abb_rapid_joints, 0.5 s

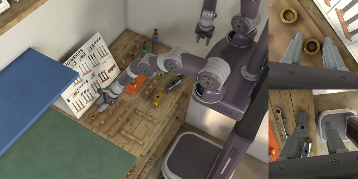R joints 16 8 56 119 -120 10 10, 257 -281 256, 0 -16 -99, -100 -8 1, 46. L joints -1 96 20 35 -88 25 -53, 598 274 28, 42 41 -81, 70 -72 0, 41. Torso joints 889. Base. Camera -85 1026 1452, 32 -53 -79, -85 -53 1
T_ROB_R: MoveAbsJ [16.1,7.9,55.6,119.0,-120.2,10.4,9.7], vmax, fine, tool0;
T_ROB_R: g_MoveTo 45.9;
T_ROB_L: MoveAbsJ [-1.0,96.5,20.3,35.0,-88.2,24.9,-52.9], vmax, fine, tool0;
T_ROB_L: g_MoveTo 41.5;
Set_torso [888.8];
Set_base [0.0,0.0,0.0];

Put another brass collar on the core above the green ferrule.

T_ROB_R: MoveAbsJ [16.1,8.0,55.5,119.0,-120.2,10.4,9.7], vmax, fine, tool0;
T_ROB_L: MoveAbsJ [-1.1,97.4,19.5,34.7,-87.5,25.1,-53.4], vmax, fine, tool0;
T_ROB_L: g_MoveTo 1.4;
Set_base [0.0,-0.1,0.0];
